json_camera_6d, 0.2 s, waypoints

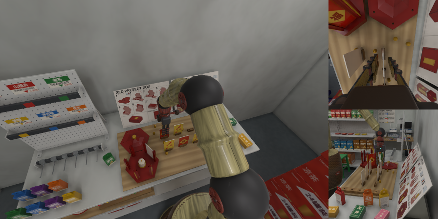R 1 141 978, 0 66 75, -30 -71 63, 32. Camera 945, 0 -66 -75
{"arm": {"position": [0.001, 0.141, 0.978], "rotation": [-0.954, 0.224, -0.201, -0.301, -0.714, 0.632], "gripper": 0.032}}

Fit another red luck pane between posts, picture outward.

{"arm": {"position": [0.001, 0.141, 0.978], "rotation": [-0.954, 0.224, -0.201, -0.301, -0.715, 0.630], "gripper": 0.000}}
